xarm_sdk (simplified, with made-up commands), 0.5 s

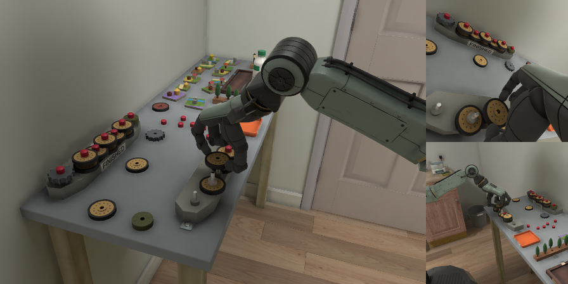R 517 72 804, 0 0 -100, 98 -21 0, 30, tips 21 23 130, 22 89 131, 8 54 76, -14 51 67. Base. Camera 185 562 1198, 50 -70 -51, -80 -59 3
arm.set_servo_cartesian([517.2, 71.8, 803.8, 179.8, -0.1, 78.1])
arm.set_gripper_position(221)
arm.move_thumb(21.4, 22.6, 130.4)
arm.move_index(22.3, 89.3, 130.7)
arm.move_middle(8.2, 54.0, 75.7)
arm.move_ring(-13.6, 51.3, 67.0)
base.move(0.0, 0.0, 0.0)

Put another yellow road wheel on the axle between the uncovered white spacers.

arm.set_servo_cartesian([515.9, 69.6, 796.5, 179.8, -0.1, 78.4])
arm.set_gripper_position(108)
arm.move_thumb(21.8, 26.9, 129.6)
arm.move_index(22.6, 84.3, 129.4)
arm.move_middle(8.2, 54.1, 75.7)
arm.move_ring(-13.6, 51.0, 67.2)
